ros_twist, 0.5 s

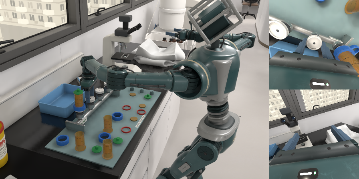R 491 -428 1195, 100 1 -1, 1 -100 1, 110. L 545 340 970, 1 -1 -100, -39 92 -1, 50. Base. Camera -373 1225 1662, 51 -73 -45, -81 -59 3

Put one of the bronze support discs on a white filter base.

right_twist: {linear: {x: 0.000, y: 0.000, z: 0.000}, angular: {x: 0.00, y: 0.00, z: 0.00}}
right_gripper: {position: 0.110}
left_twist: {linear: {x: -0.001, y: -0.001, z: 0.014}, angular: {x: 0.00, y: 0.00, z: 0.00}}
left_gripper: {position: 0.062}
cmd_vel: {linear: {x: 0.000, y: 0.000}, angular: {z: 0.000}}
